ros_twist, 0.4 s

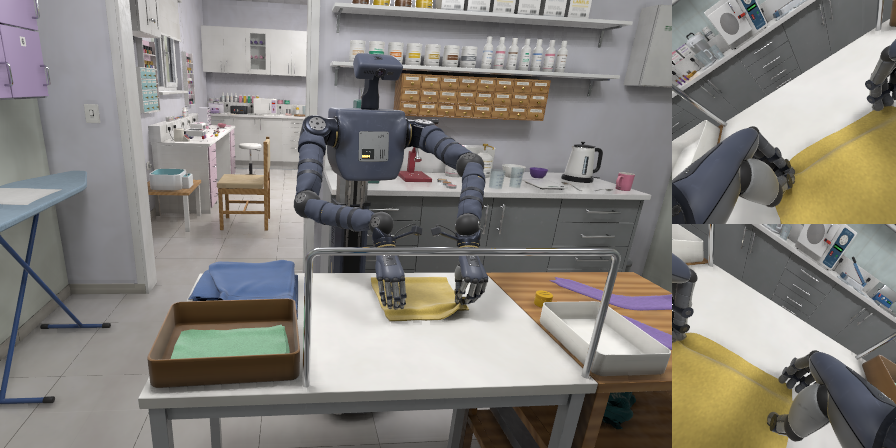R 685 -124 44, 3 13 -99, 98 -21 0, 42, tips 15 18 125, 21 75 125, 4 75 125, -13 75 122, -27 78 109. L 726 53 44, -3 -14 -99, -99 17 0, 0, tips 16 -39 122, 20 -46 124, 4 -48 126, -13 -47 121, -28 -49 109. Base. Camera 1665 -623 614, -91 28 -31, 28 96 4

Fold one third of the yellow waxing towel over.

right_twist: {linear: {x: 0.015, y: -0.006, z: -0.018}, angular: {x: 0.02, y: 0.04, z: 0.06}}
right_gripper: {position: 0.043}
right_thumb: {thumb_x: 0.000, thumb_y: 0.000, thumb_z: 0.000}
right_index: {index_x: 0.000, index_y: 0.000, index_z: 0.000}
right_middle: {middle_x: 0.000, middle_y: 0.000, middle_z: 0.000}
right_ring: {ring_x: 0.000, ring_y: 0.000, ring_z: 0.000}
right_little: {little_x: 0.000, little_y: 0.000, little_z: 0.000}
left_twist: {linear: {x: 0.000, y: 0.000, z: 0.000}, angular: {x: 0.00, y: 0.00, z: 0.00}}
left_gripper: {position: 0.000}
left_thumb: {thumb_x: 0.000, thumb_y: 0.000, thumb_z: 0.000}
left_index: {index_x: 0.000, index_y: 0.000, index_z: 0.000}
left_middle: {middle_x: 0.000, middle_y: 0.000, middle_z: 0.000}
left_ring: {ring_x: 0.000, ring_y: 0.000, ring_z: 0.000}
left_little: {little_x: 0.000, little_y: 0.000, little_z: 0.000}
cmd_vel: {linear: {x: 0.000, y: 0.000}, angular: {z: 0.000}}
